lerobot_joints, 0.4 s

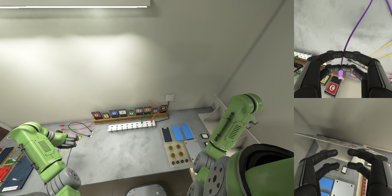R joints 46 -8 56 96 32 -137 159, 357 -594 327, 16 -62 -77, -97 -26 0, 21, tips 18 -19 130, 18 18 130, -18 18 131, -18 -18 130. L joints 43 0 52 58 126 165 -21, 440 423 140, 10 -33 -94, 6 94 -33, 0, tips 19 7 131, 18 -5 131, -18 -12 130, -18 3 130. Torso joints 807. Base. Camera 114 -13 808, 71 -11 -69, -15 -99 0
{"right_j1.pos": 45.7, "right_j2.pos": -7.5, "right_j3.pos": 56.3, "right_j4.pos": 95.6, "right_j5.pos": 32.4, "right_j6.pos": -137.0, "right_j7.pos": 159.2, "right_grip.pos": 16, "right_thumb_x.pos": 18.0, "right_thumb_y.pos": -18.6, "right_thumb_z.pos": 130.4, "right_index_x.pos": 18.4, "right_index_y.pos": 18.1, "right_index_z.pos": 130.5, "right_middle_x.pos": -18.4, "right_middle_y.pos": 17.9, "right_middle_z.pos": 130.9, "right_ring_x.pos": -18.4, "right_ring_y.pos": -17.9, "right_ring_z.pos": 130.3, "left_j1.pos": 42.9, "left_j2.pos": 0.4, "left_j3.pos": 52.2, "left_j4.pos": 58.1, "left_j5.pos": 125.9, "left_j6.pos": 164.8, "left_j7.pos": -21.5, "left_grip.pos": 0, "left_thumb_x.pos": 18.6, "left_thumb_y.pos": 6.7, "left_thumb_z.pos": 130.6, "left_index_x.pos": 18.4, "left_index_y.pos": -5.4, "left_index_z.pos": 130.8, "left_middle_x.pos": -18.4, "left_middle_y.pos": -12.0, "left_middle_z.pos": 129.6, "left_ring_x.pos": -18.4, "left_ring_y.pos": 2.9, "left_ring_z.pos": 130.0, "t1.pos": 807.4, "forward.pos": 0.0, "left.pos": 0.0, "turn_left.pos": 0.0}

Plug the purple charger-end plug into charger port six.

{"right_j1.pos": 45.7, "right_j2.pos": -7.4, "right_j3.pos": 56.3, "right_j4.pos": 95.5, "right_j5.pos": 32.3, "right_j6.pos": -136.9, "right_j7.pos": 159.2, "right_grip.pos": 16, "right_thumb_x.pos": 18.0, "right_thumb_y.pos": -19.3, "right_thumb_z.pos": 130.5, "right_index_x.pos": 18.4, "right_index_y.pos": 18.3, "right_index_z.pos": 130.3, "right_middle_x.pos": -18.4, "right_middle_y.pos": 18.6, "right_middle_z.pos": 131.1, "right_ring_x.pos": -18.4, "right_ring_y.pos": -17.8, "right_ring_z.pos": 130.4, "left_j1.pos": 30.2, "left_j2.pos": -22.3, "left_j3.pos": 73.2, "left_j4.pos": 60.5, "left_j5.pos": 124.3, "left_j6.pos": 165.2, "left_j7.pos": -22.8, "left_grip.pos": 0, "left_thumb_x.pos": 18.7, "left_thumb_y.pos": -7.2, "left_thumb_z.pos": 120.6, "left_index_x.pos": 18.4, "left_index_y.pos": 16.6, "left_index_z.pos": 113.9, "left_middle_x.pos": -18.4, "left_middle_y.pos": 8.0, "left_middle_z.pos": 116.5, "left_ring_x.pos": -18.4, "left_ring_y.pos": -16.1, "left_ring_z.pos": 115.0, "t1.pos": 807.4, "forward.pos": 0.1, "left.pos": -0.1, "turn_left.pos": 0.0}
